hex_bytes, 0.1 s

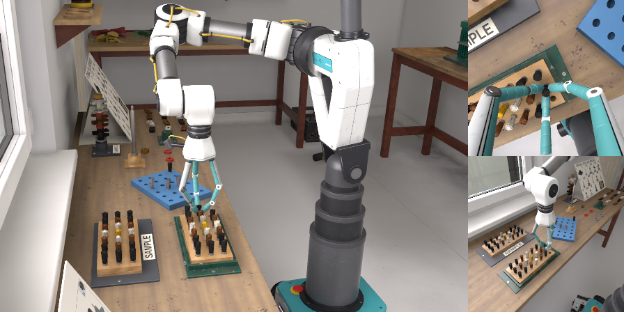R -77 646 1258, 0 100 0, 71 0 71, 8, tips 0 -11 199, 9 5 199, -9 5 199. Base. Camera 700, 1 37 93, 100 -2 0

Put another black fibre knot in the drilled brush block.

800800800800800800F1C80080080080480F8017FC810802800800800
